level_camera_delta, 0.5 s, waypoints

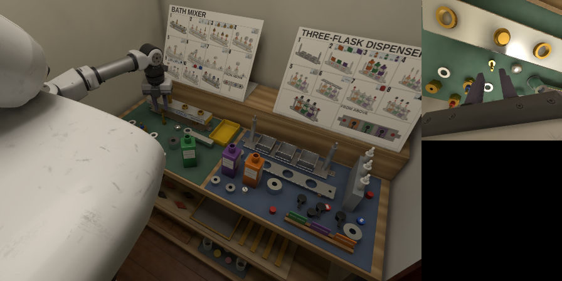R -211 584 807, 0 100 0, 100 0 -1, 29. Camera 676, -1 69 72, 100 1 0

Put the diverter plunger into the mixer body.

R499557499
